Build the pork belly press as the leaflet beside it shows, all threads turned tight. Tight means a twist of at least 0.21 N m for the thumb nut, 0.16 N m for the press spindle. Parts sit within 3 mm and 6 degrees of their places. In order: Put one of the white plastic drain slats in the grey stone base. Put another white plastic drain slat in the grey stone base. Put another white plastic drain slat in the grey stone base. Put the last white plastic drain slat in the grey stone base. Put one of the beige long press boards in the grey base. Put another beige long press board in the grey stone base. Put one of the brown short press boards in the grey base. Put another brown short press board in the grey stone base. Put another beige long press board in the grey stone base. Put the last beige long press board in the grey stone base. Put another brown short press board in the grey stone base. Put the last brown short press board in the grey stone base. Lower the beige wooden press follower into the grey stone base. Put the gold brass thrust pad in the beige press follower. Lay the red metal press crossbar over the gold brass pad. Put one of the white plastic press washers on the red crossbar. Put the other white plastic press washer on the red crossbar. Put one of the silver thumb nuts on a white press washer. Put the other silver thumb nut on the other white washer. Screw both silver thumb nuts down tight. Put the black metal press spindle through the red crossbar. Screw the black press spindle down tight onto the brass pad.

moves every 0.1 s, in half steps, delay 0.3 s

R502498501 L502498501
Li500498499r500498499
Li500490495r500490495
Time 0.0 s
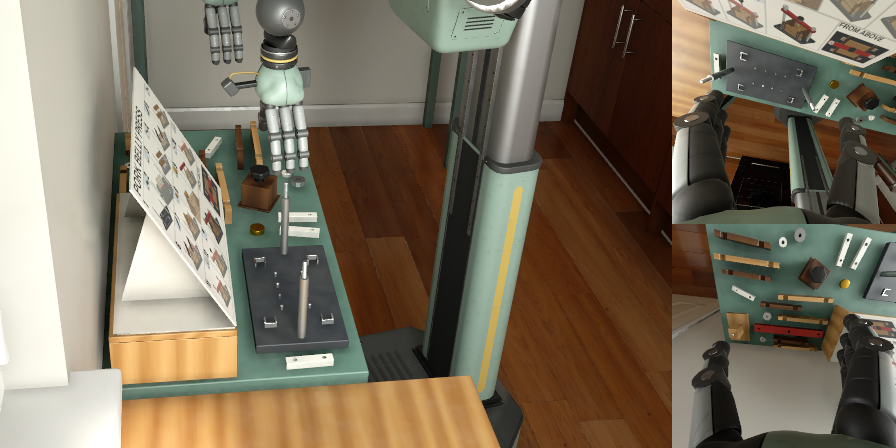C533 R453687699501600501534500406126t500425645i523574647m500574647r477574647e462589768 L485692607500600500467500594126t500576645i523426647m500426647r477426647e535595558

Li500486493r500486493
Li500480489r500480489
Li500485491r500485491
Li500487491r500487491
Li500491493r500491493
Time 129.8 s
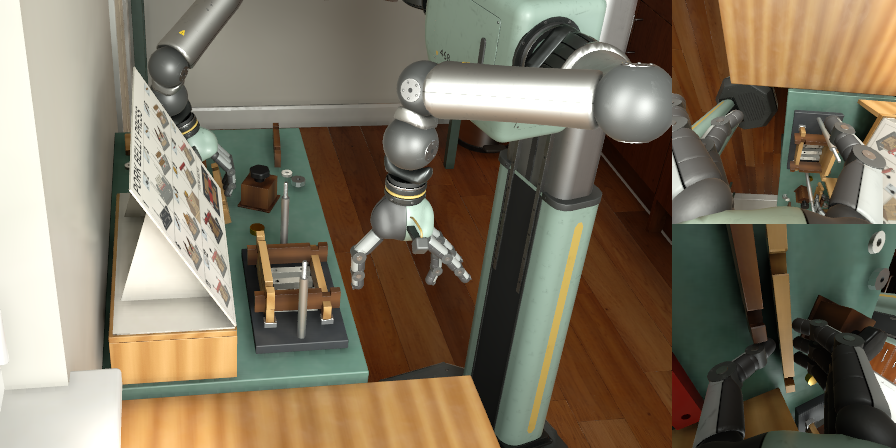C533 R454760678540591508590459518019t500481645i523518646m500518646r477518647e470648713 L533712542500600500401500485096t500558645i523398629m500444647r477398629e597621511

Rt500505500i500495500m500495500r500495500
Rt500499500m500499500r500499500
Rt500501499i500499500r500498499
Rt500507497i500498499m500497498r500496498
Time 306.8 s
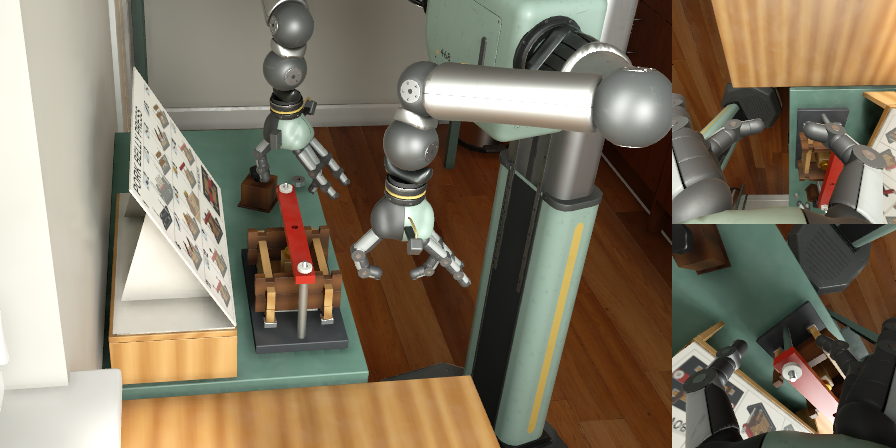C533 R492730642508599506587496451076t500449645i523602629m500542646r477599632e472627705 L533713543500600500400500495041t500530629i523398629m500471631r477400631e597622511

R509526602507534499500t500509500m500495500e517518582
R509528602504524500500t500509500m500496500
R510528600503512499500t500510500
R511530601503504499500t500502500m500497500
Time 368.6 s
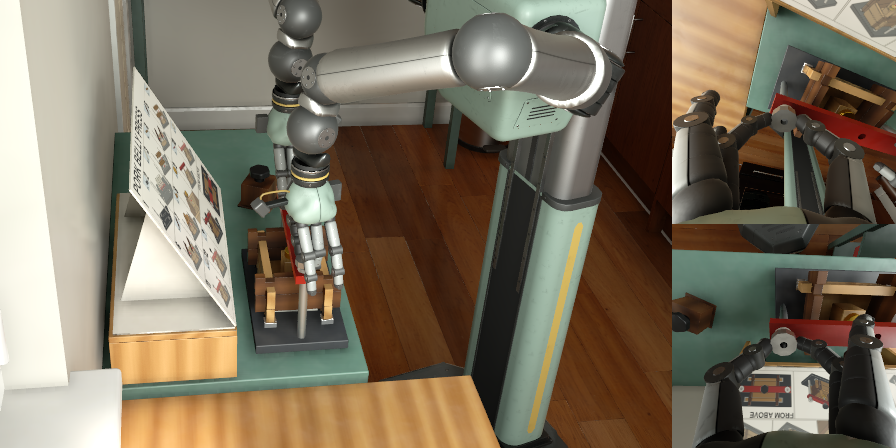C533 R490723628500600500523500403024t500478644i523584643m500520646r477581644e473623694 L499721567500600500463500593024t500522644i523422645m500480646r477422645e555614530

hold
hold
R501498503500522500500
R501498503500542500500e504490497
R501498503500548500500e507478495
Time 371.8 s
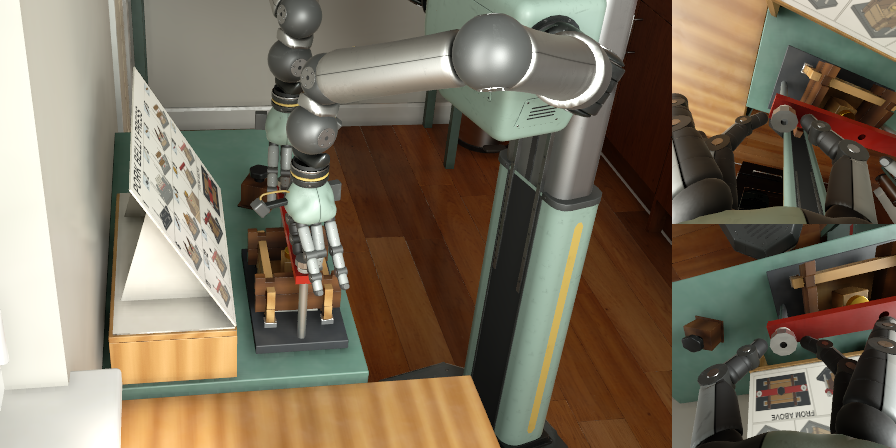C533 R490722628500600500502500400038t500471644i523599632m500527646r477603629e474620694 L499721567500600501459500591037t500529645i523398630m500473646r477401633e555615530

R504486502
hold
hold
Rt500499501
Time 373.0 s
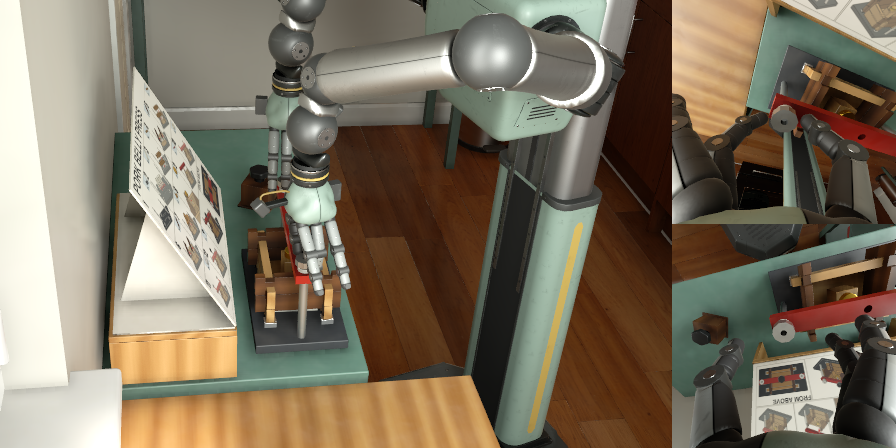C533 R490715628500600500502500400115t500433648i523578645m500565648r477578645e475617695 L499721567500600501459500591037t500529645i523398629m500473646r477397629e555615530

R502496501t500499499 L502496501
R502484501 L502482501
R503472504500498500500 L505468503500498500500
R502476513499494502500 L515466501500488500500
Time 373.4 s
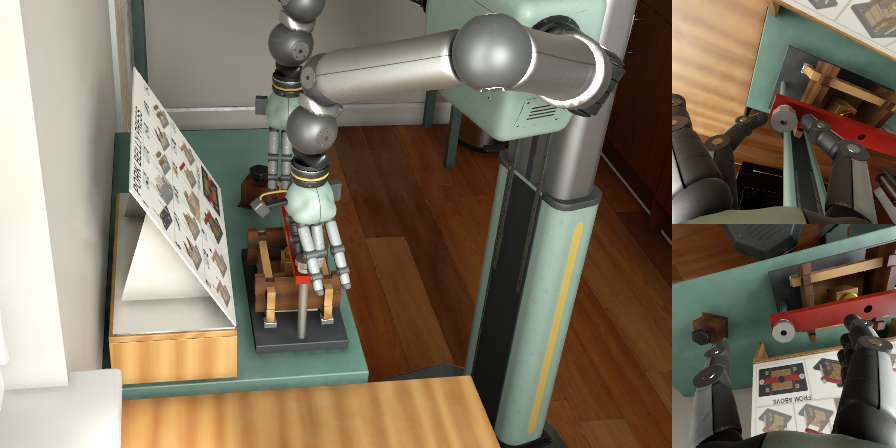C533 R490715628500600500502500400126t500425645i523574647m500574647r477574647e475617695 L499721567500600501459500591037t500529645i523398629m500473646r477397629e555615530

R502490522500484500500t500502500i500498500m500498500r500498500 L530470500500476500500
R500502530500464500500t500505500i500495500m500494500r500495500e503496520 L552472496500456500500
R501510537502442501500t500508500i500492500m500492500r500492500e502494526 L568472491500440500500
R500514538502432501500t500510500i500490500m500490500r500490500e501498528 L576476489500434500500
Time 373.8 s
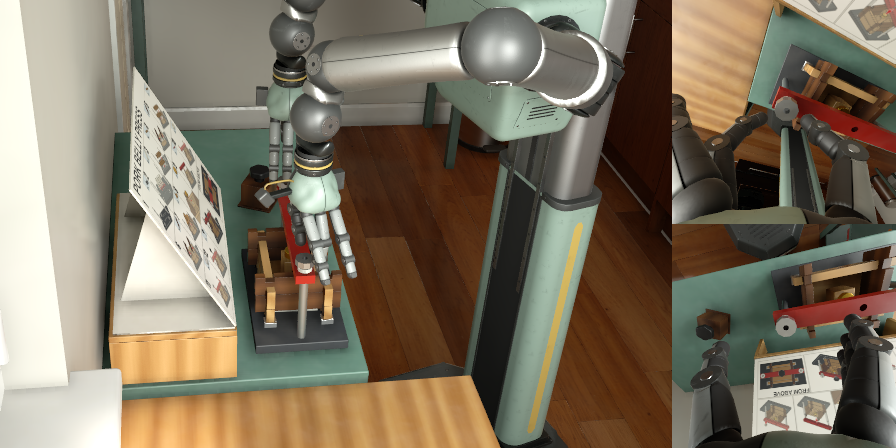C533 R490711630500600500509500400126t500425645i523574647m500574647r477573647e476614698 L503715566500600500451500587037t500529645i523398629m500473646r477397629e560612528

R500514538502430501500t500510500i500489500m500490500r500489500e500502530 L577482492500434500500
R495514538500430500500t500508500i500489500m500489500r500489500e501502532 L563492493500448500500
R494516537500430500500t500507500i500489500m500489500r500489500 L543498496498468499500
R493516539502430501500t500506500i500489500m500489500r500489500 L523510499499484497500
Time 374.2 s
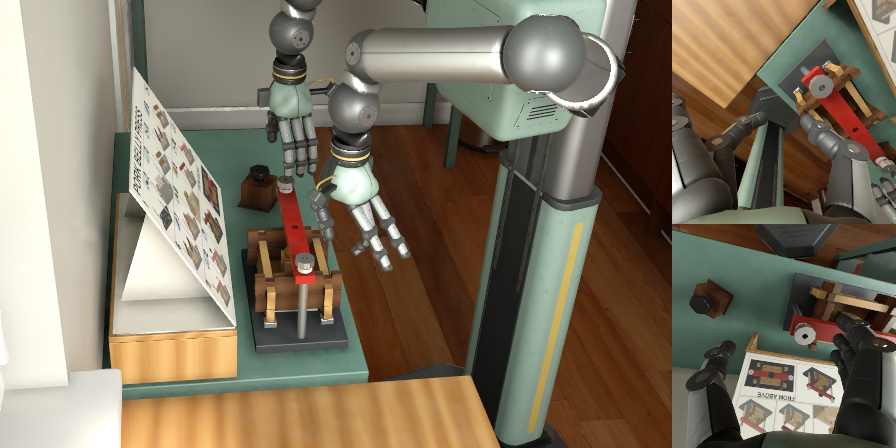C533 R489714638499600501554501416109t500436645i523562647m500562647r477562647e477614705 L518710564499600500416499555037t500529645i523398629m500473646r477397629e573612521

R491516538502430501500t500506500i500489500m500489500r500489500 L506518501
R492516536503430499500t500507500i500489500m500489500r500489500 L502514501
R494518537503428499500t500508500i500489500m500489500r500489500e503502524
R494516536502428501500t500509500i500489500m500489500r500489500
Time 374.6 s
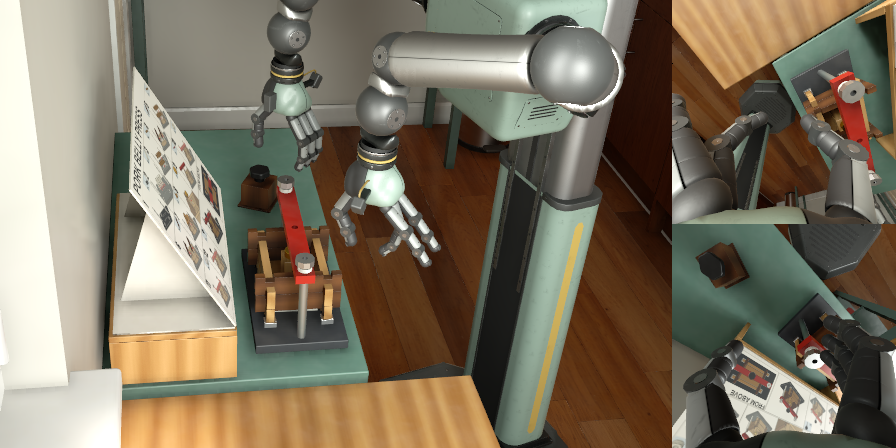C533 R487717646499600500589501454088t500443646i523549647m500549647r477549647e477615712 L524712563500600500409500541037t500529645i523398629m500473646r477397629e577614518

R493514535502430501500t500510500i500495500m500495500r500495500
R492516536502430501500t500510500i500496500m500496500r500496500
R490516535500430500500t500510500e505508525
R490518535501430498500t500505500i500499500m500499500r500499500e505504525
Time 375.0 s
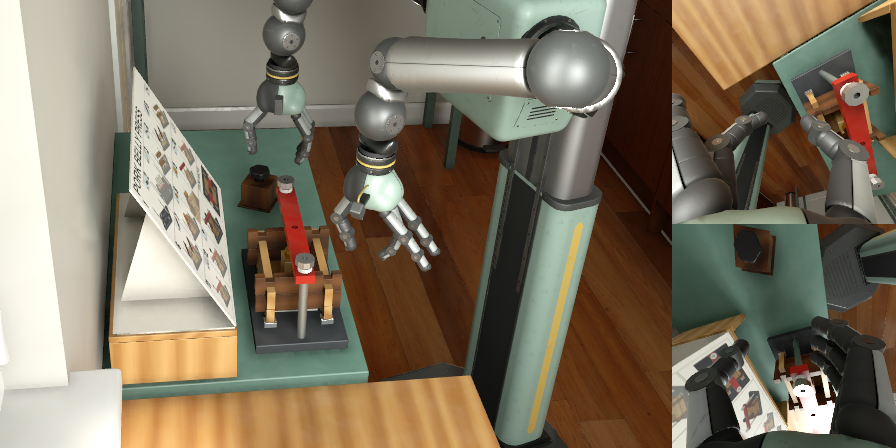C533 R486721654499600502600500507068t500451646i523537647m500537647r477537647e477616718 L524712563500600500409500541037t500529645i523398629m500473646r477397629e577614518

R490518535503428499500t500505499i500495499m500495499r500495499e502510526
R491516534502430501500t500500499i500499499m500499499r500499499e498530533
R491516534502430501500t500503499e500532534 L502498501
R488518535503428499500t500507499i500498500m500498500r500498500e502520530
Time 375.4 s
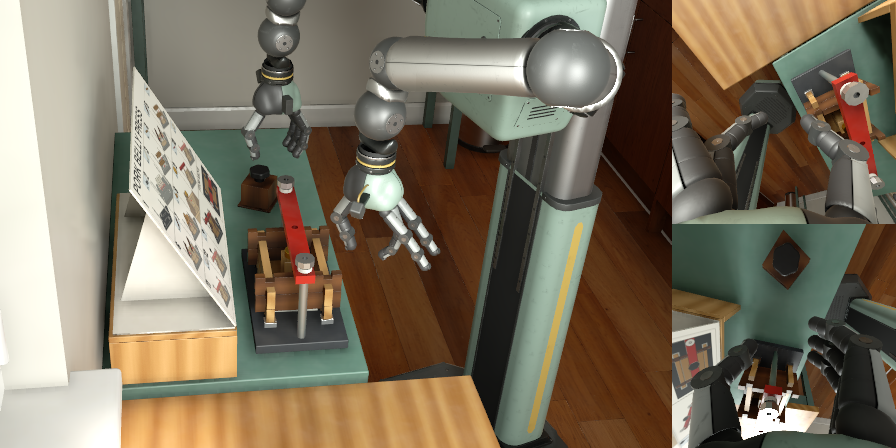C533 R483726661499600502582499557058t500459646i523535647m500535647r477535647e478617724 L524712563500600500409500541037t500529645i523398629m500473646r477397629e577614518

R488518535501428498500t500516497i500493499m500493499r500493499e506512526
R488516535501428498500t500502500i500501500m500501500r500501500e506522531
R489516533503430499500r500503501e503532533
R488518535502430501500e505526528
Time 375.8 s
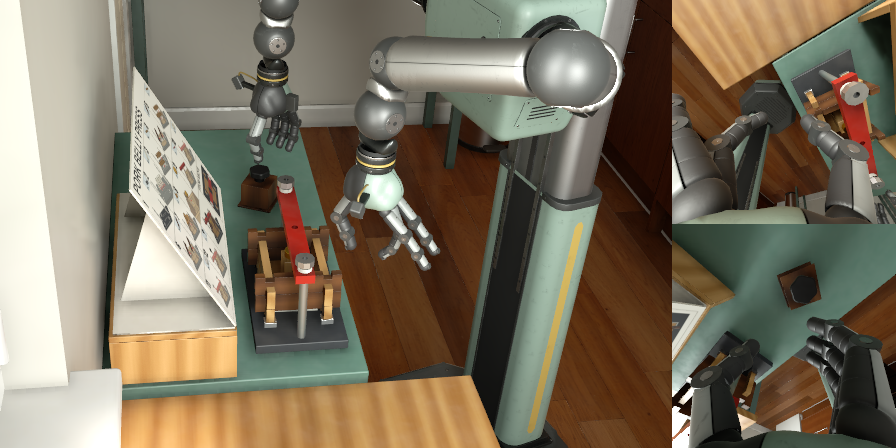C533 R480730669499600502541498591049t500466644i523532646m500532646r477532646e479622732 L524712563500600500409500541037t500529645i523398629m500473646r477397629e577614518

R488520535500434500500
R488526535501452498500r500501500e507528529
R489534533502472501500e505538525
R493536521502486501500t500499500e500532513
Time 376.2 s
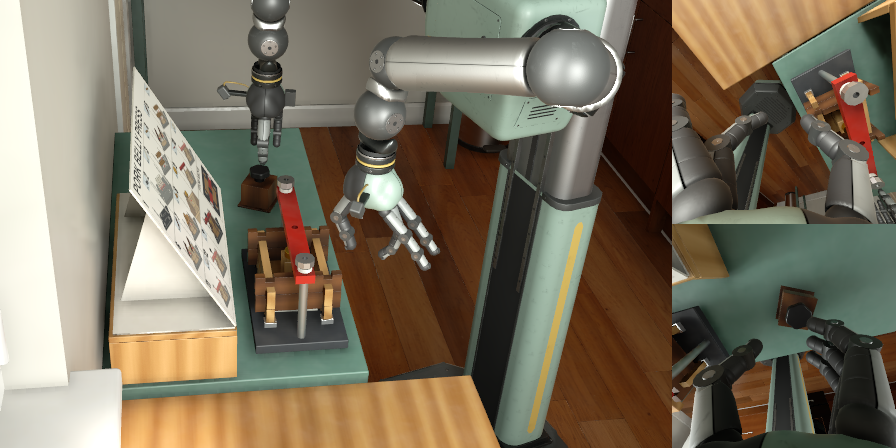C533 R477734676499600503490497599052t500465645i523535646m500535646r477535647e481628739 L524712563500600500409500541037t500529645i523398629m500473646r477397629e577614518

R499528506500496500500
R503514499
R503504499
hold
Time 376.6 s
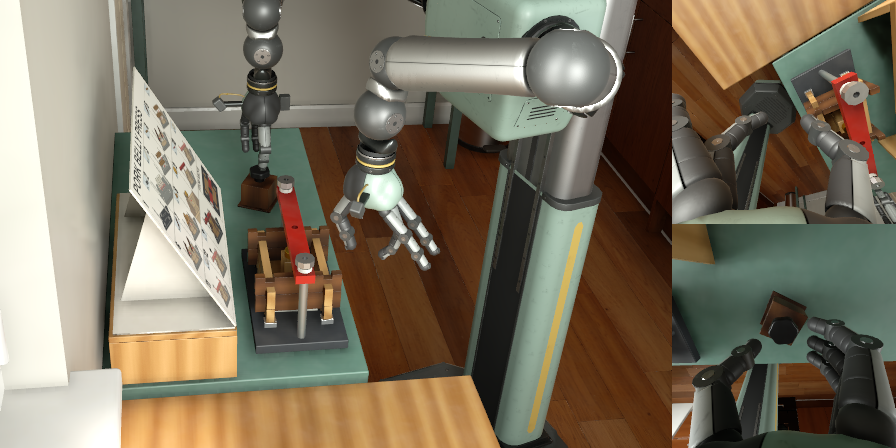C533 R475741681499600503476497597053t500464645i523535646m500535646r477535647e481634743 L524712563500600500409500541037t500529645i523398629m500473646r477397629e577614518

hold
hold
R504508502
R504520500e495520497
R504528500e494532499
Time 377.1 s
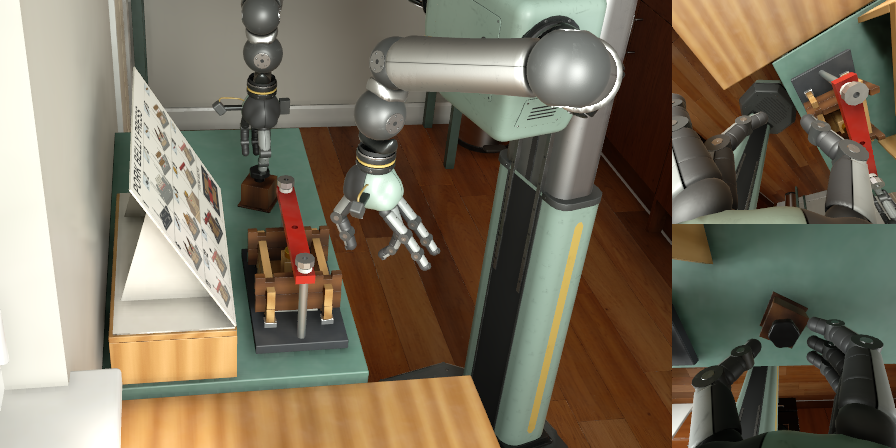C533 R476742681499600503477497597053t500464645i523535646m500535646r477535647e481635743 L524712563500600500409500541037t500529645i523398629m500473646r477397629e577614518

R504528502t500501501i500499501m500499501r500498500e495528497
R504524502t500505501i500495501m500495501r500495500
R503516499t500509500i500492500m500492500r500491500
Rt500511500i500489500m500489500r500489500
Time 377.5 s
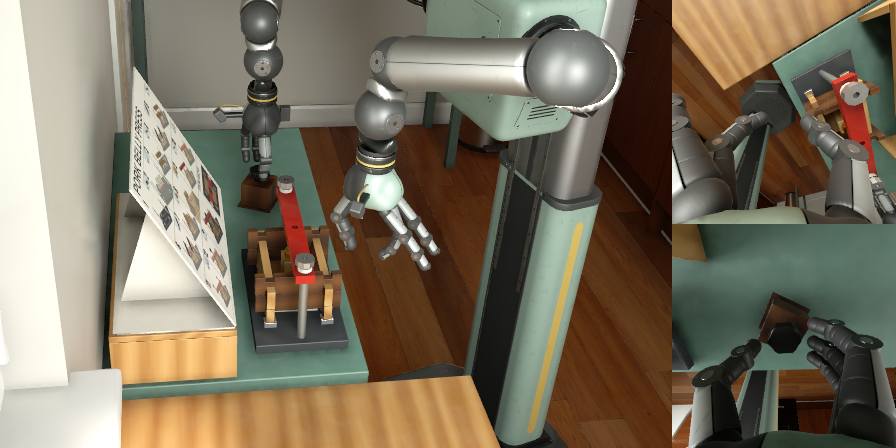C533 R476748681499600503477497597054t500464645i523535646m500535646r477535647e480640743 L524712563500600500409500541037t500529645i523398629m500473646r477397629e577614518

R502500501t500512500i500488500m500488500r500488500
Rt500503500i500488500m500500499r500488500
Rt500506498i500499499m500496498r500499499
Rt500515495i500498498m500490497r500497498
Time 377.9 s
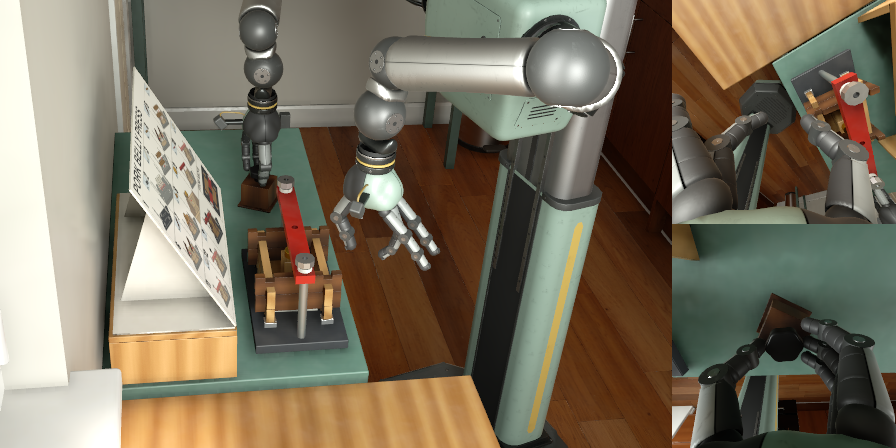C533 R476750681499600503477497597039t500471646i523524647m500528647r477524647e480641742 L524712563500600500409500541037t500529645i523398629m500473646r477397629e577614518

Rt500524490i500494496m500484496r500494496
Rt500525490i500491497m500482496r500492497
Rt500524490i500490497m500478494r500491497
R503496499t500523491r500492498
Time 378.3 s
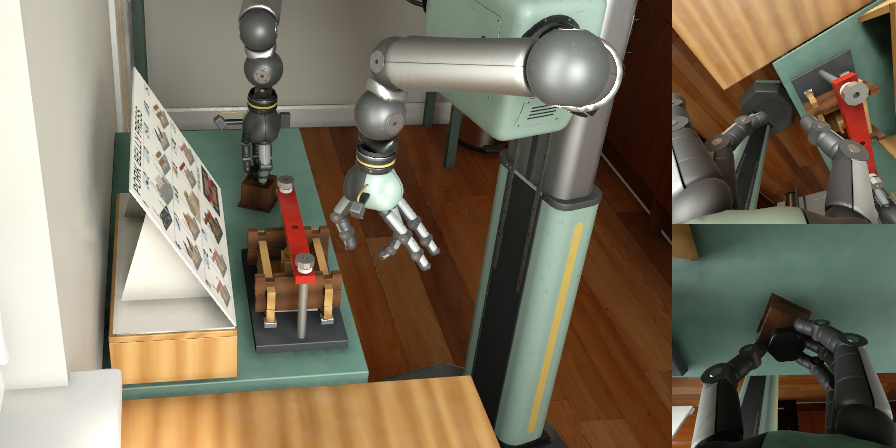C533 R476750681499600503477497597038t500475645i523520645m500530647r477519645e480641742 L524712563500600500409500541037t500529645i523398629m500473646r477397629e577614518

R503480499
R503460499
R502434501
R504414497
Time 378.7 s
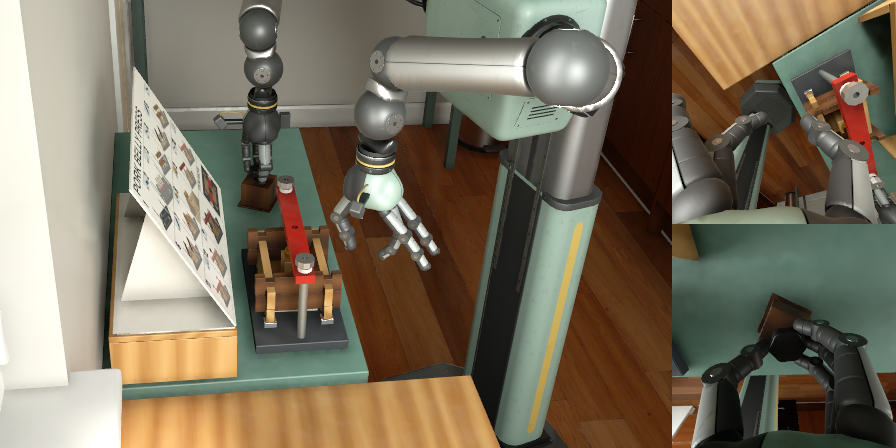C533 R476748681499600503477497597037t500476644i523519645m500530647r477518645e480641743 L524712563500600500409500541037t500529645i523398629m500473646r477397629e577614518

R511408488500494500500
R520412475501484498500e501446480
R534430450503462499500e488430446
R544446426500440500500e482434424
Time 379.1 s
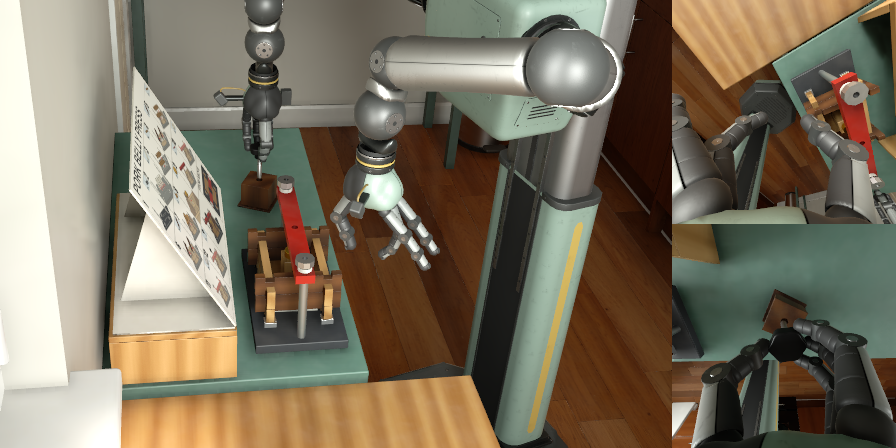C533 R477732679499600502475497597037t500476644i523519645m500530647r477517645e483634746 L524712563500600500409500541037t500529645i523398629m500473646r477397629e577614518

R552458412500430500500e479446409
R552464408500430500500e479456400
R548468406500430500500e483462396
R545470404500432500500e491464395
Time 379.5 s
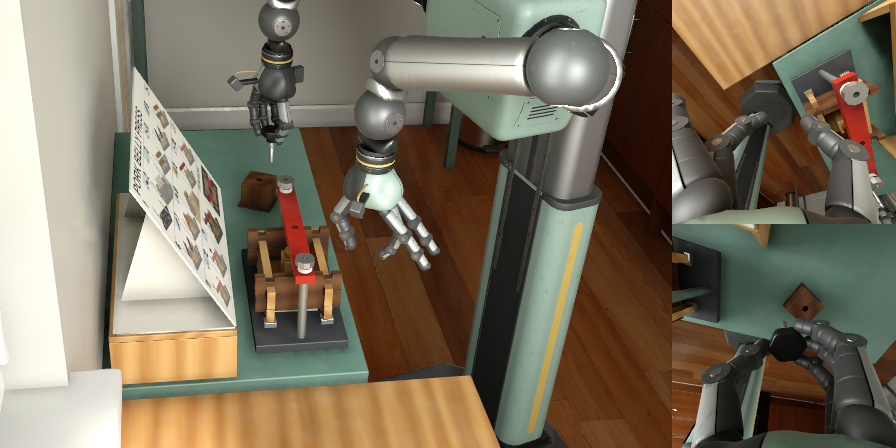C533 R485719665498600502439497579037t500476644i523519645m500530647r477517645e480620731 L524712563500600500409500541037t500529645i523398629m500473646r477397629e577614518

R540472401500450500500
R533472397500470500500
R525476398498486499500
R517478396
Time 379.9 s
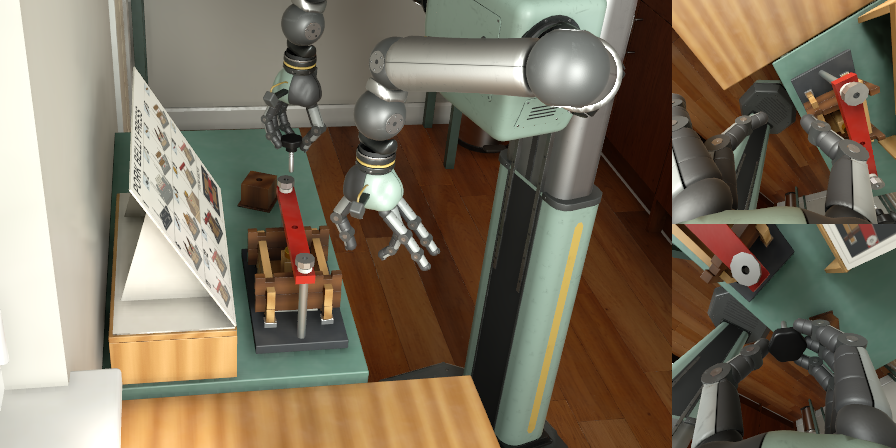C533 R495712643497600502410496543037t500476644i523519645m500530647r477517645e478611707 L524712563500600500409500541037t500529645i523398629m500473646r477397629e577614518

R509480394
R502484394500500500500e524494404
R493490399e527496412
R486494411
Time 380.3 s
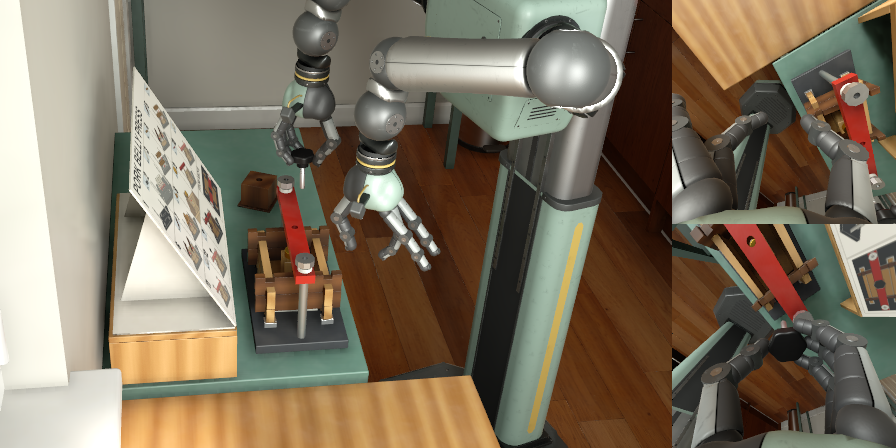C533 R498708620497600502407497537037t500476644i523519645m500530647r477517645e480609685 L524712563500600500409500541037t500529645i523398629m500473646r477397629e577614518

R486496433
R488502459
R492510482
R497516496
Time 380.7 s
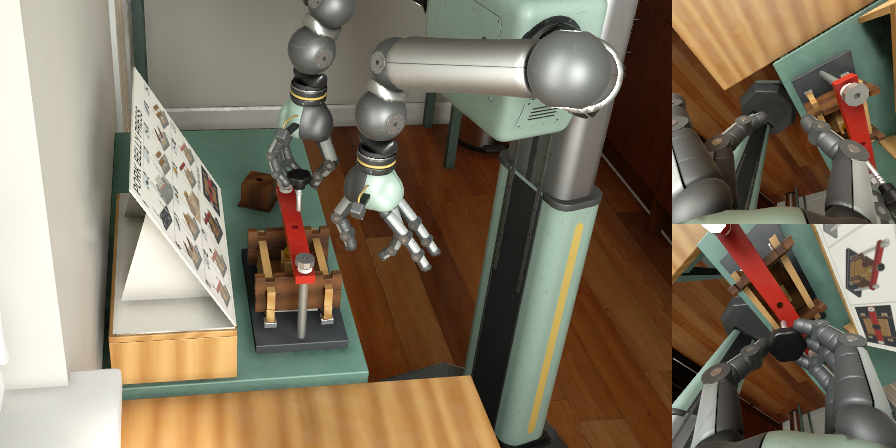C533 R496707600497600502407497536037t500476644i523519645m500530647r477517645e486609668 L524713562500600500409500541037t500529645i523398629m500473646r477397629e577614518

R501512503
hold
hold
hold
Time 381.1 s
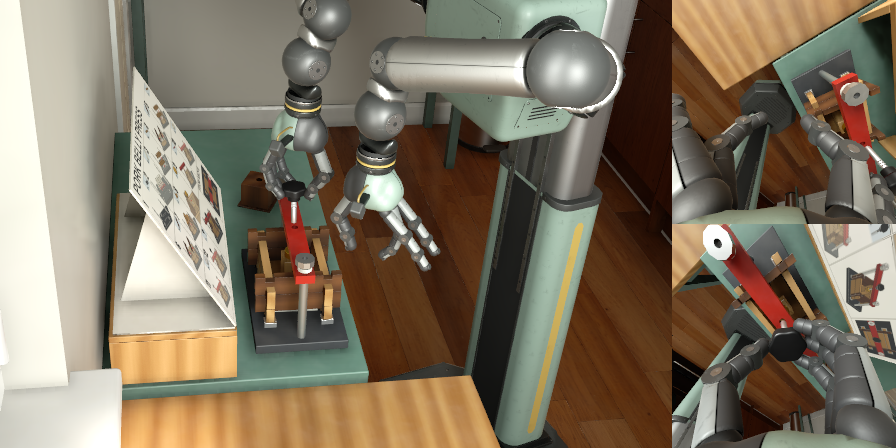C533 R495710597497600502407497537037t500476644i523519645m500530647r477517645e486611665 L524712563500600500409500541037t500529645i523398629m500473646r477397629e577614518

hold
R501498503
Rt500522492m500477493
R501498503
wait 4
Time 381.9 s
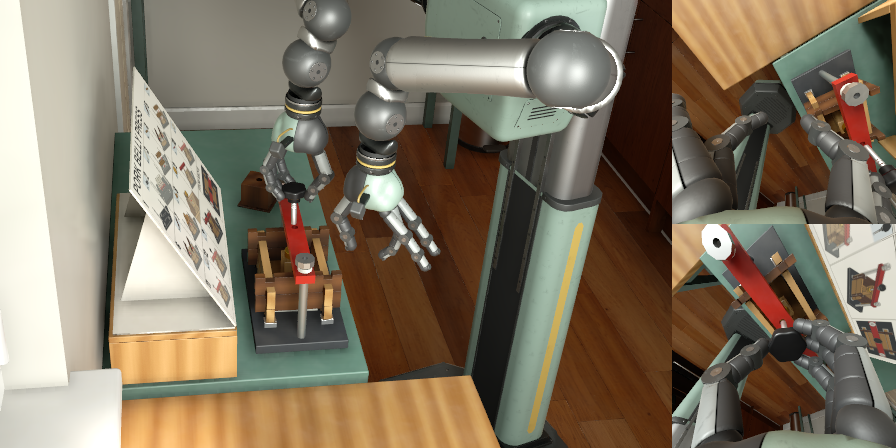C533 R495710597497600502407497537037t500475644i523519645m500530647r477517645e486611665 L524712563500600500409500541037t500529645i523398629m500473646r477397629e577614518

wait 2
R502500501502500501500
R503502499
R504500500501500503500
R504500502
R503502504
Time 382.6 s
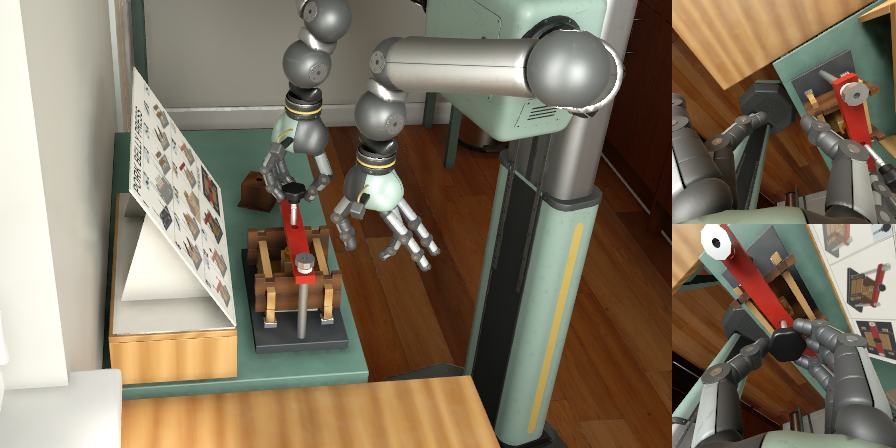C533 R495710596497600502407496536037t500475644i523519645m500530647r477517645e487611664 L524712563500600500409500541037t500529645i523398629m500473646r477397629e577614518

R502504505
R502504505
R502504505
R502504505
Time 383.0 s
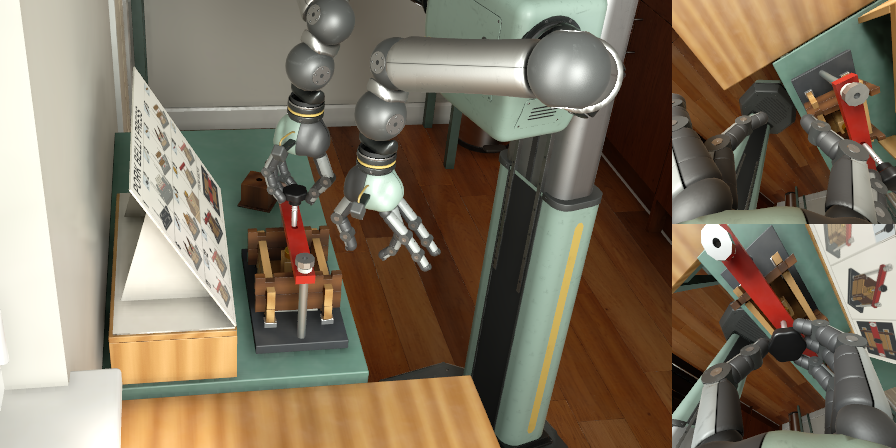C533 R495711596495600503407495536037t500475644i523519645m500530647r477517645e487611663 L524712563500600500409500541037t500529645i523398629m500473646r477397629e577614518

R503504504
R501504503
R501506503
R501506503
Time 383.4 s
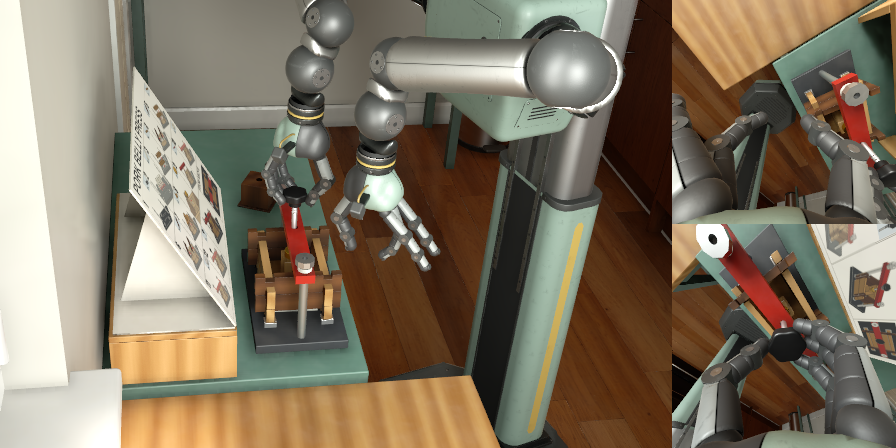C533 R495712597496600503407495537037t500475644i523519645m500530647r477517645e486612663 L524712563500600500409500541037t500529645i523398629m500473646r477397629e577614518

R501506503
R501506503
R502508501
R502508501
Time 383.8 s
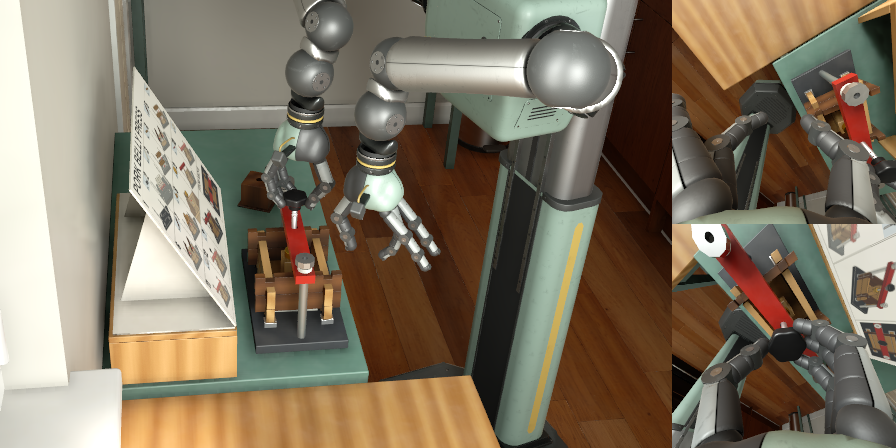C533 R495714597496600503407495536037t500475644i523519645m500530647r477517645e486613663 L524712563500600500409500541037t500529645i523398629m500473646r477397629e577614518

R501508503
R501508503
R501508503
R501508503
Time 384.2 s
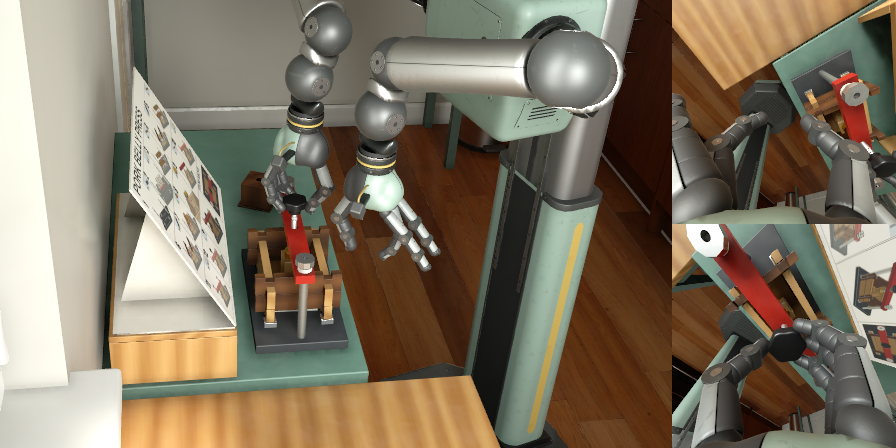C533 R495716597496600503407495536037t500475644i523519645m500530647r477517645e486614662 L524712563500600500409500541037t500529645i523398629m500473646r477397629e577614518

R501508503
R501508503
R501508503
R501508503
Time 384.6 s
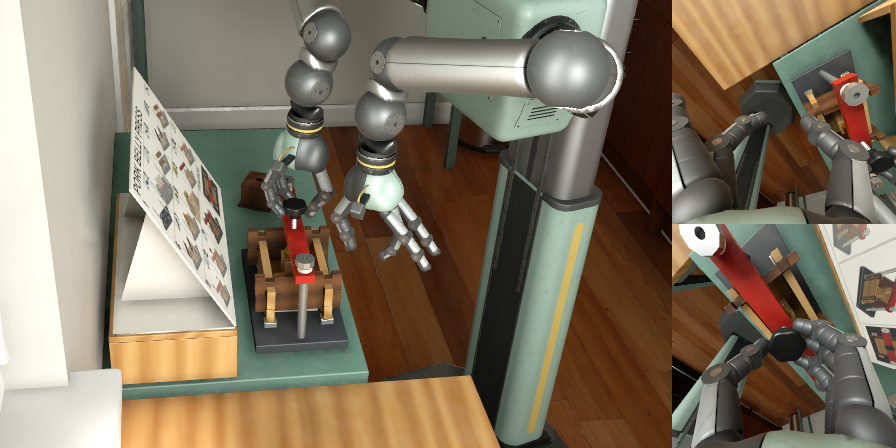C533 R495718596496600503407495536037t500475644i523519645m500530647r477517645e485616662 L524712563500600500409500541037t500529645i523398629m500473646r477397629e577614518

R500506504i500493498m500477493
R501498503
hold
hold
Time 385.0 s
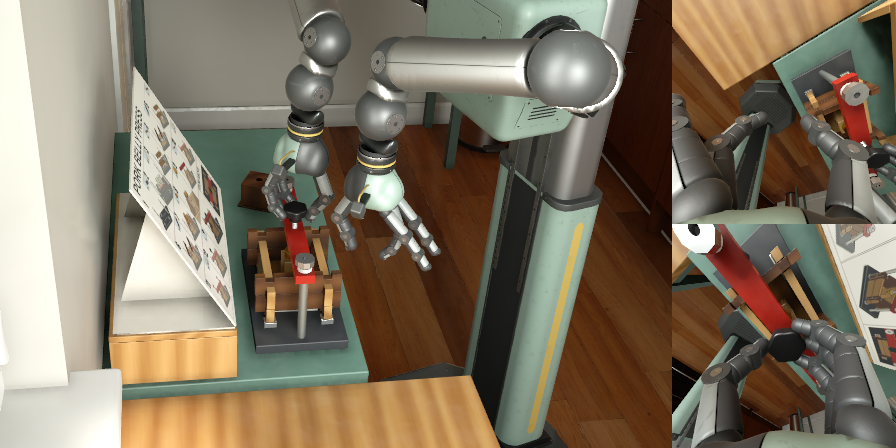C533 R496720597495600502407495537037t500475644i523518645m500529647r477517645e485617662 L524712563500600500409500541037t500529645i523398629m500473646r477397629e577614518

hold
hold
hold
R497500501501546498500t500517494i500496499m500488497r500495498
R497500501501594498500t500505499i500499500m500495499r500499500e498514492
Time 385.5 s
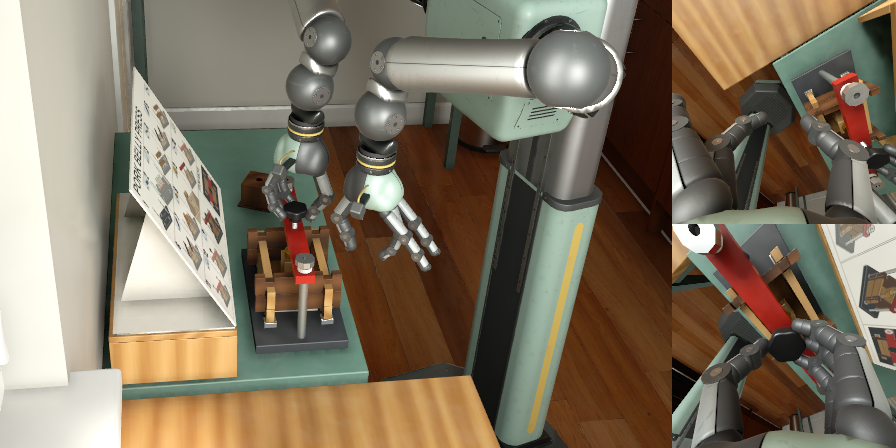C533 R496719597495600502407495537037t500475644i523518645m500529647r477517645e485616662 L524712563500600500409500541037t500529645i523398629m500473646r477397629e577614518

R496500500500612500500t500501500i500499500m500499500r500499500e499510493
R496500500500612500500t500501500i500499500m500499500r500499500e500506496
R496500500498612499500r500499500e498508499
R495500502500614500500e497506501
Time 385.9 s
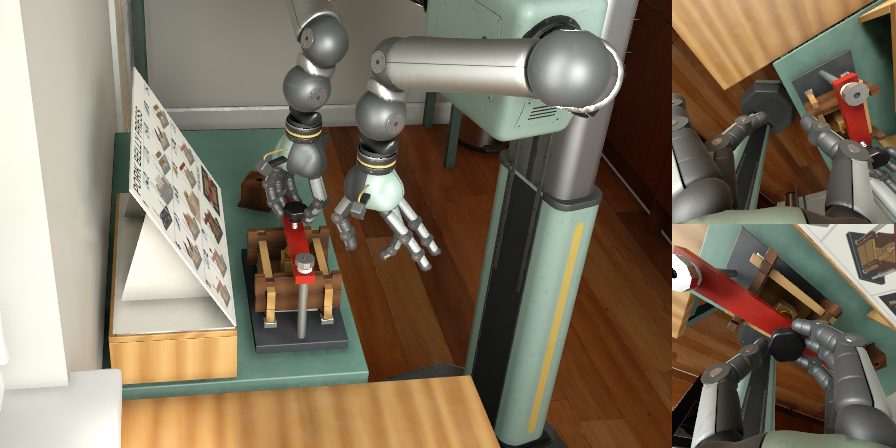C533 R495720596497600505440495580039t500473645i523518645m500530647r477517645e485618661 L524712563500600500409500541037t500529645i523398629m500473646r477397629e577614518

R496500503500612500500e495506504
R496500503500612500500t500503499r500498499e490512510
R495500504498612499500m500498500r500497499e489512512
R494500506498612499500t500504499m500497500
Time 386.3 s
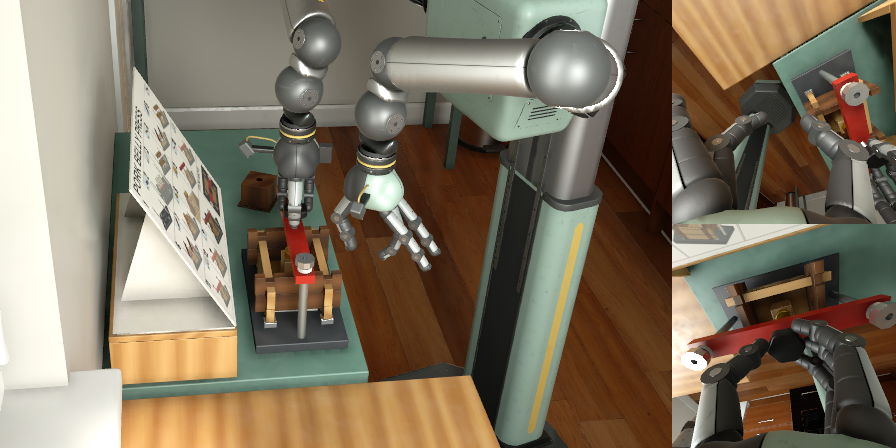C533 R494720596502600505520495598040t500473645i523517645m500531647r477519646e484619661 L524712563500600500409500541037t500529645i523398629m500473646r477397629e577614518

R496500507500612500500r500496498e487512516
R496500507500614500500m500496499r500495498e490508515
R499500506500612500500t500504499e486516517
R499500506498612499500m500495499r500494498e491506518
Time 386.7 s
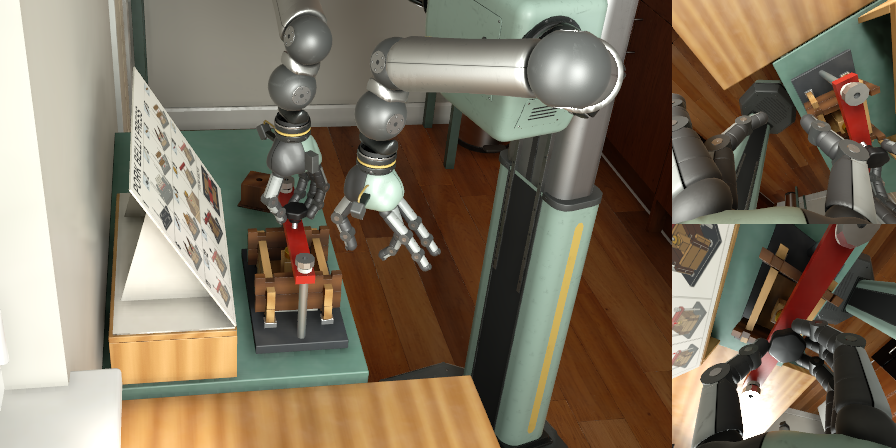C533 R494720597505600502587495549040t500473645i523518645m500531647r477519646e481622665 L524712563500600500409500541037t500529645i523398629m500473646r477397629e577614518

R499500506498612499500t500504499m500495499r500494498
R501500507500612500500t500504499r500493498e489520512
R501500507501612498500i500499500m500494499e495502509
R502500505500612500500r500492498
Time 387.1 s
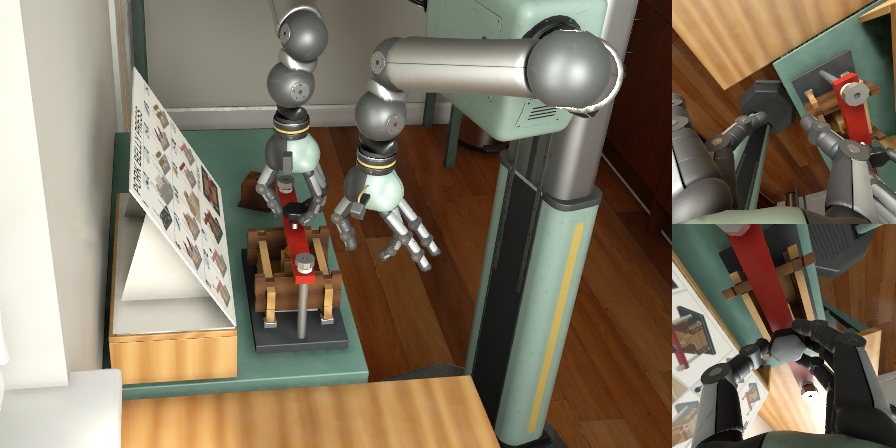C533 R494720597505600497595495468040t500474645i523518645m500531647r477519645e479624669 L524712563500600500409500541037t500529645i523398629m500473646r477397629e577614518

R502500505500612500500t500505499m500493499e499504502
R502500505500614500500r500492498e503494499
R503500504500612500500m500493499e506488492
R503500504500610500500r500492497e506494489
